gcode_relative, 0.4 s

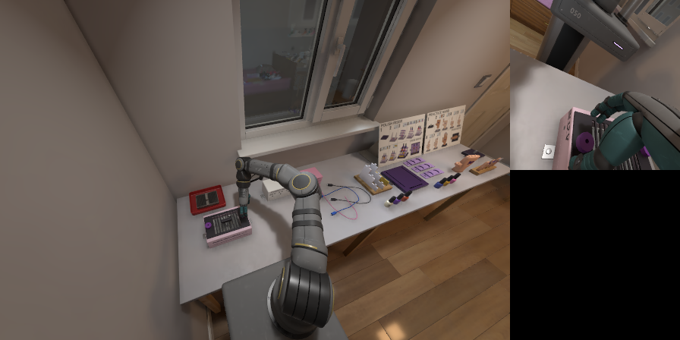R 455 19 126, -3 -8 -100, -86 51 -1, 59, tips 12 4 104, 20 75 105, 6 75 105. Base. Camera 17 131 819, 68 -24 -70, -33 -94 0

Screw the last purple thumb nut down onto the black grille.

G91 G1 X4.6 Y-57.5 Z40.2 A-18.1 B6.0 C39.5 S63.2
M100 (middle) -0.2 1.0 0.1
